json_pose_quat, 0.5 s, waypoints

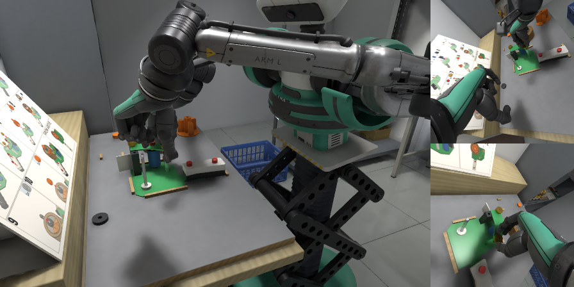R 465 -50 121, 1 1 -100, 62 -79 0, 21, tips 12 30 124, 25 63 125, 5 69 126, -10 43 55, -22 42 51. L 526 199 212, 1 -1 -100, -35 94 -1, 37, tips 15 -11 113, 15 -83 114, 7 -44 74, -10 -40 66, -21 -39 60. Base. Camera 587 643 440, -33 -84 -43, -93 36 -1
{"right": {"position": [0.465, -0.050, 0.121], "rotation": [0.002, -0.945, -0.327, -0.005], "gripper": 0.021, "thumb": [0.012, 0.030, 0.124], "index": [0.025, 0.063, 0.125], "middle": [0.005, 0.069, 0.126], "ring": [-0.010, 0.043, 0.055], "little": [-0.022, 0.042, 0.051]}, "left": {"position": [0.526, 0.199, 0.212], "rotation": [0.003, -0.180, 0.984, -0.005], "gripper": 0.037, "thumb": [0.015, -0.011, 0.113], "index": [0.015, -0.083, 0.114], "middle": [0.007, -0.044, 0.074], "ring": [-0.010, -0.040, 0.066], "little": [-0.021, -0.039, 0.060]}, "base": [0.000, 0.000, 0.000]}

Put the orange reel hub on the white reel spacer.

{"right": {"position": [0.465, -0.049, 0.127], "rotation": [0.002, -0.945, -0.327, -0.004], "gripper": 0.037, "thumb": [0.014, 0.021, 0.124], "index": [0.024, 0.073, 0.125], "middle": [0.006, 0.073, 0.126], "ring": [-0.010, 0.041, 0.062], "little": [-0.021, 0.041, 0.056]}, "left": {"thumb": [0.014, -0.011, 0.113], "middle": [0.007, -0.044, 0.075], "ring": [-0.010, -0.040, 0.065], "little": [-0.021, -0.039, 0.059]}}
